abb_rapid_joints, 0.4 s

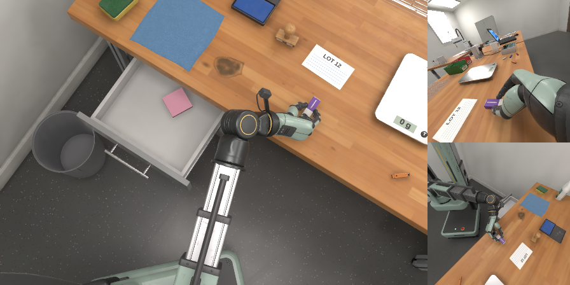R joints -62 99 94 94 -55 -72 133, 523 542 317, 59 53 -62, 66 -75 -1, 6, tips 15 33 124, 15 64 125, 6 44 70, -10 40 62. Torso joints 320. Camera 207 233 1491, 4 23 -97, 98 -21 -1
MoveAbsJ [-61.7,99.0,93.5,93.5,-54.6,-72.4,133.5], vmax, fine, tool0;
g_MoveTo 6.2;
Set_thumb [15.3,32.9,124.0];
Set_index [15.0,64.2,125.3];
Set_middle [6.4,43.8,70.3];
Set_ring [-10.2,40.4,62.0];
Set_torso [319.8];

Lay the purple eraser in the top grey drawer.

MoveAbsJ [-63.4,100.1,87.7,87.7,-55.4,-74.3,133.9], vmax, fine, tool0;
g_MoveTo 0.0;
Set_thumb [17.2,49.2,118.3];
Set_index [18.0,47.3,120.3];
Set_middle [6.4,43.8,65.9];
Set_ring [-10.2,41.5,57.7];
